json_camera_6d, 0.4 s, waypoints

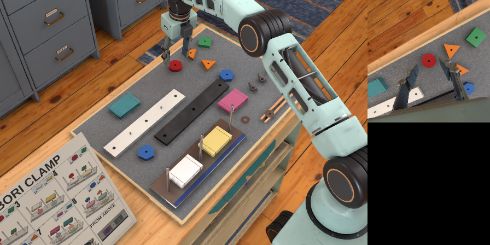R -25 -222 1435, -7 55 83, 80 -47 38, 65. Base. Camera 1064, 0 -62 -79
{"arm": {"position": [-0.025, -0.222, 1.435], "rotation": [-0.593, -0.693, 0.409, 0.802, -0.465, 0.375], "gripper": 0.065}, "base": [0.000, 0.000, 0.000]}

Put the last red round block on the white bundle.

{"arm": {"position": [-0.027, -0.218, 1.446], "rotation": [-0.600, -0.698, 0.391, 0.796, -0.474, 0.375], "gripper": 0.065}, "base": [0.000, 0.000, 0.000]}
